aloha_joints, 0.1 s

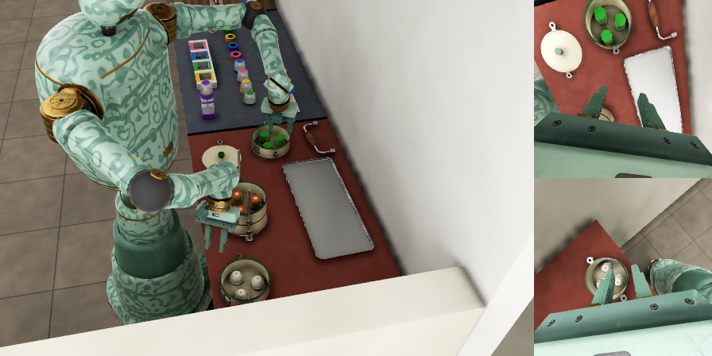R joints 90 28 -123 106 -138 98 -39, 384 -220 989, 3 -41 -91, -100 -5 -1, 30. L joints 84 49 -104 107 -138 100 -57, 417 281 1031, 0 21 -98, 100 4 1, 54. Torso joints 484. Base. Camera 777 -999 2134, -21 67 -71, 95 32 2
[1.461, 0.859, -1.807, 1.860, -2.409, 1.748, -1.000, 0.49, 1.568, 0.497, -2.154, 1.857, -2.407, 1.717, -0.680, 0.27, 0.484, 0.000, 0.000, 0.000]

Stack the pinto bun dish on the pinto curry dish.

[1.462, 0.858, -1.807, 1.860, -2.409, 1.749, -1.000, 0.49, 1.515, 0.548, -2.151, 1.843, -2.433, 1.589, -0.737, 0.27, 0.484, 0.000, 0.000, -0.001]
